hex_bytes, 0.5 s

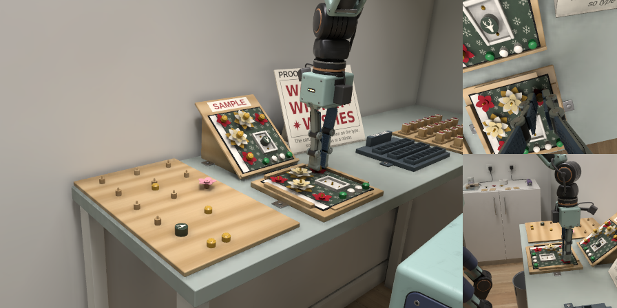R 198 318 882, 0 100 0, 76 0 65, 13. Base. Camera 363, 1 34 94, 100 -4 0

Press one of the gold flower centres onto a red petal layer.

80880481A800800800FFF800800800
